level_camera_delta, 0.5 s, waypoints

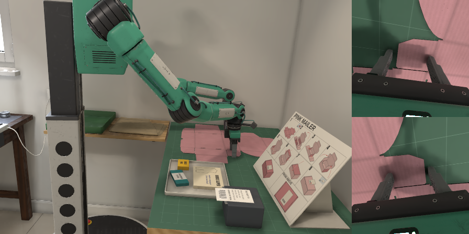R 306 562 1340, 7 100 5, -5 5 -100, 70. L 325 562 1660, 6 100 -6, -5 -6 -100, 70. Base. Camera 577, 1 29 96, 100 -5 0

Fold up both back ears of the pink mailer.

R501501509500500500500 L499504492499500500499
